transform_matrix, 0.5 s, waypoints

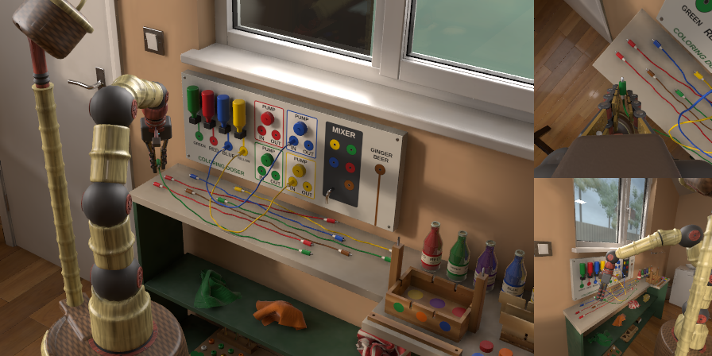R 377 465 153, 10 24 -97, 92 -39 0, 13. Base. Camera -512 -1530 1346, 47 73 -50, 84 -54 0
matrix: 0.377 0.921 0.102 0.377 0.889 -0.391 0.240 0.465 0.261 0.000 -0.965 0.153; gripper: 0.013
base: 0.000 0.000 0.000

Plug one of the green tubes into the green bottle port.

matrix: 0.739 0.572 0.357 0.453 0.522 -0.820 0.234 0.505 0.426 0.013 -0.904 0.156; gripper: 0.011
